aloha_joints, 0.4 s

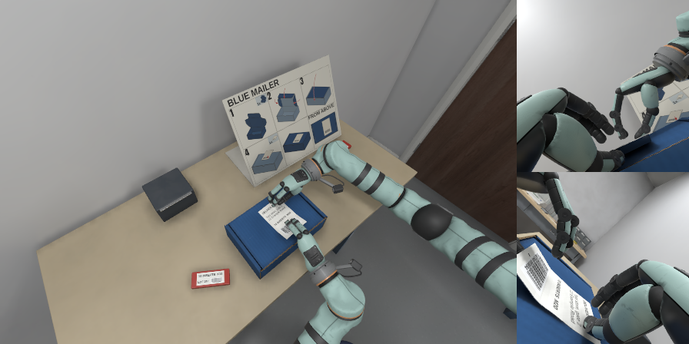R joints 64 33 -23 57 136 -82 -46, 631 -86 92, 9 58 -81, 13 80 59, 12, tips 13 28 103, 17 53 105, 4 53 106. L joints 50 10 -57 101 -24 -89 114, 547 -72 98, 85 -22 -49, -53 -17 -83, 19, tips 12 -22 104, 17 -53 105, 3 -53 105. Torso joints 218. Base. Camera 389 160 695, 48 -36 -80, -61 -79 -1
[0.878, 0.174, -0.997, 1.760, -0.417, -1.551, 1.992, 0.23, 0.012, -0.022, 0.104, 0.017, -0.053, 0.105, 0.003, -0.053, 0.105, 1.121, 0.568, -0.408, 0.993, 2.372, -1.427, -0.800, 0.15, 0.013, 0.028, 0.103, 0.017, 0.053, 0.105, 0.004, 0.053, 0.106, 0.218, 0.000, 0.000, 0.000]

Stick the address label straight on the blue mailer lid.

[0.839, 0.160, -1.009, 1.826, -0.429, -1.592, 1.962, 0.21, 0.014, -0.024, 0.104, 0.017, -0.053, 0.105, 0.003, -0.053, 0.105, 1.116, 0.564, -0.409, 0.985, 2.368, -1.429, -0.811, 0.51, 0.009, -0.001, 0.105, 0.017, 0.053, 0.105, 0.004, 0.053, 0.106, 0.217, 0.000, 0.000, 0.000]
